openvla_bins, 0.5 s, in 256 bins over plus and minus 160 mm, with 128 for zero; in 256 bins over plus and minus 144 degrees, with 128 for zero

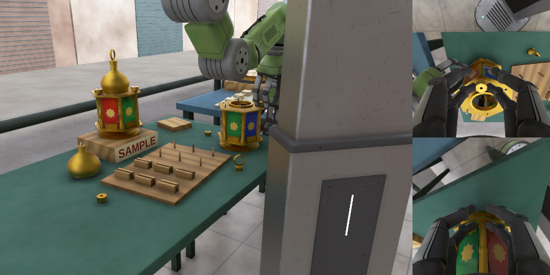R 190 -30 1212, -32 94 13, 54 29 -79, 17, tips 19 -17 147, 18 17 147, -18 17 146, -18 -16 146. L 188 -114 1085, -10 91 40, -60 27 -76, 34, tips 19 25 146, 18 -25 147, -18 -16 150, -18 17 150. Base. Camera 422, 0 -94 -34

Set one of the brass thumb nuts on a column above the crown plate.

128 128 128 128 128 128 35 128 128 128 128 128 128 128 128 128 128 128 128 126 126 129 128 128 128 85 128 131 128 128 125 128 128 113 131 128 143 131 128 128 128
